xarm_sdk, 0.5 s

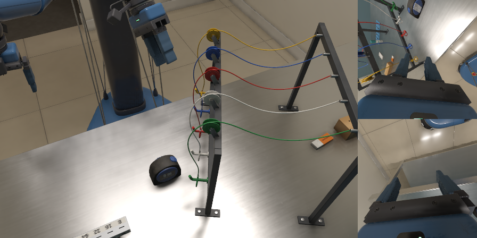R 356 -358 94, 8 -5 -100, 0 100 -5, 94. L 481 28 182, 58 20 -79, -72 -31 -62, 40. Base. Camera 1057 -152 659, -61 23 -76, 35 94 0
right.set_servo_cartesian([355.5, -358.2, 94.5, -177.3, 4.5, -179.8])
right.set_gripper_position(850)
left.set_servo_cartesian([480.8, 28.4, 182.5, -142.0, -2.4, -68.5])
left.set_gripper_position(363)
base.move(0.0, 0.0, 0.0)

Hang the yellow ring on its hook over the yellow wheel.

right.set_servo_cartesian([355.5, -358.0, 94.6, -177.3, 4.5, -179.8])
left.set_servo_cartesian([479.5, 26.9, 186.0, -142.2, -2.3, -68.3])
base.move(0.2, 0.1, 0.0)
